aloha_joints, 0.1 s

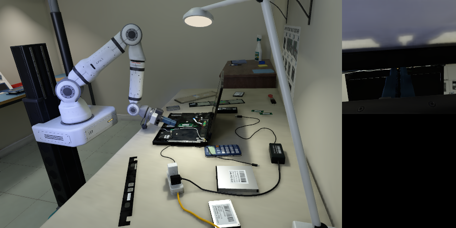R joints -34 51 141 -162 76 4, 500 221 33, 88 24 -42, -26 96 -1, 4. Torso joints 454. Base. Camera 962 -798 505, -39 85 -35, 92 39 -9
[-0.602, 0.889, 2.456, -2.827, 1.332, 0.063, 0.04, 0.454, 0.000, 0.000, 0.000]

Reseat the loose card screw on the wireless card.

[-0.591, 0.897, 2.457, -2.850, 1.341, 0.061, 0.07, 0.454, 0.000, 0.000, 0.000]
